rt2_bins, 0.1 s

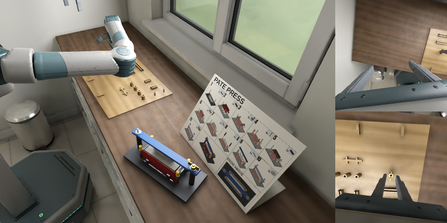R 638 -154 54, 0 0 -100, 39 92 0, 33. L 676 258 291, 0 0 -100, 0 -100 0, 128. Base. Camera -72 -1119 795, 56 48 -68, 65 -76 0

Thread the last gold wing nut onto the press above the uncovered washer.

0 128 128 126 128 128 128 189 128 128 128 128 128 128 0 128 128 128
